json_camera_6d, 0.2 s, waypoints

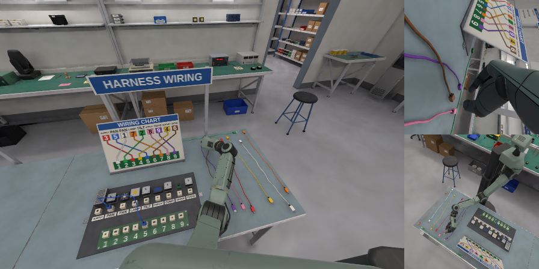R 49 58 1000, 12 -11 99, -98 -18 10, 11, tips 20 35 148, 21 77 150, 8 52 89, -13 49 80. Base. Head -85 42. Camera 1580, 0 -74 -67
{"arm": {"position": [0.049, 0.058, 1.000], "rotation": [-0.169, 0.977, 0.131, -0.978, -0.182, 0.096], "gripper": 0.011, "thumb": [0.020, 0.035, 0.148], "index": [0.021, 0.077, 0.150], "middle": [0.008, 0.052, 0.089], "ring": [-0.013, 0.049, 0.080]}, "base": [0.000, 0.000, 0.000], "head": [-1.482, 0.734]}

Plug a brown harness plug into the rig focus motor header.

{"arm": {"position": [0.049, 0.063, 1.004], "rotation": [-0.172, 0.977, 0.130, -0.978, -0.185, 0.097], "gripper": 0.010, "thumb": [0.019, 0.035, 0.148], "index": [0.021, 0.077, 0.150], "middle": [0.008, 0.053, 0.088], "ring": [-0.013, 0.049, 0.080]}, "base": [0.000, 0.000, 0.000], "head": [-1.482, 0.734]}
